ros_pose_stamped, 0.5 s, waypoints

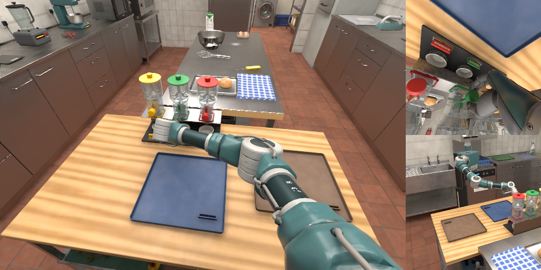R 795 -194 160, 87 -50 -1, 12 23 -97, 25, tips 13 27 124, 22 66 125, 7 68 125, -10 43 56, -22 42 51. Base. Head -23 42. Camera 132 -36 677, 68 -29 -67, -39 -92 0
pose: {position: {x: 0.7948, y: -0.1937, z: 0.1599}, orientation: {x: -0.272, y: 0.656, z: -0.559, w: 0.428}}
gripper: {position: 0.0246}
thumb: {thumb_x: 0.0133, thumb_y: 0.0272, thumb_z: 0.1238}
index: {index_x: 0.0225, index_y: 0.0659, index_z: 0.1250}
middle: {middle_x: 0.0072, middle_y: 0.0678, middle_z: 0.1247}
ring: {ring_x: -0.0098, ring_y: 0.0431, ring_z: 0.0556}
little: {little_x: -0.0217, little_y: 0.0416, little_z: 0.0507}
base: {forward: 0.0000, left: 0.0000, turn_left: 0.000}
head: {pan: -0.405, tilt: 0.732}

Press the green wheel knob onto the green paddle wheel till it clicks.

pose: {position: {x: 0.8063, y: -0.2041, z: 0.1620}, orientation: {x: -0.265, y: 0.647, z: -0.567, w: 0.435}}
gripper: {position: 0.0096}
thumb: {thumb_x: 0.0193, thumb_y: 0.0688, thumb_z: 0.1038}
index: {index_x: 0.0201, index_y: 0.0427, index_z: 0.1160}
middle: {middle_x: 0.0050, middle_y: 0.0466, middle_z: 0.1148}
ring: {ring_x: -0.0099, ring_y: 0.0433, ring_z: 0.0553}
little: {little_x: -0.0214, little_y: 0.0416, little_z: 0.0508}
base: {forward: 0.0001, left: 0.0001, turn_left: 0.000}
head: {pan: -0.407, tilt: 0.732}
